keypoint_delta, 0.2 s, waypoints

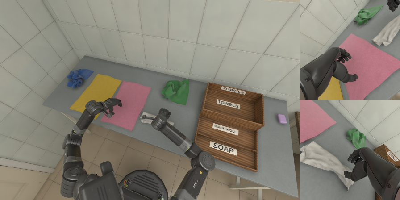R 17 938 438, 2 100 5, 30 -5 95, 36, tips 15 21 124, 21 73 125, 4 73 125, -13 73 122, -28 75 110. L -310 895 501, 2 100 6, -57 6 -82, 60, tips 15 -10 125, 21 -84 125, 4 -84 125, -13 -85 122, -28 -88 110. Base. Camera 1010, -6 84 54, 100 7 0

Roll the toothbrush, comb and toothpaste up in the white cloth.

R522501491495501487502500510t500494500i500505500m500505500r500505500l500505500 L555514492498503502510497511t500503500i500497500m500497500r500497500l500498499 B500501500
